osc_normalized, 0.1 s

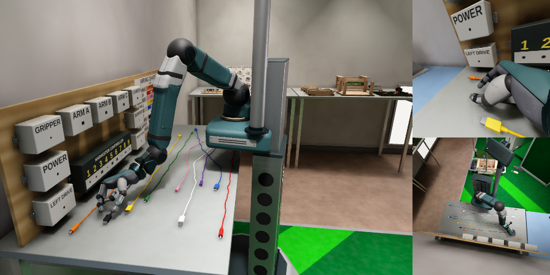R 313 579 34, -22 79 -57, 96 27 1, 10, tips 16 29 124, 15 64 126, 7 44 65. Base. Camera -210 1177 491, 31 -90 -31, -95 -32 -1

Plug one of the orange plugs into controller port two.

[0.030, -0.119, 0.058, -0.078, -0.062, 0.017, 0.94, 0.002, 0.010, -0.005, 0.005, -0.011, 0.002, 0.000, 0.000, 0.000, 0.000, 0.000, 0.000]
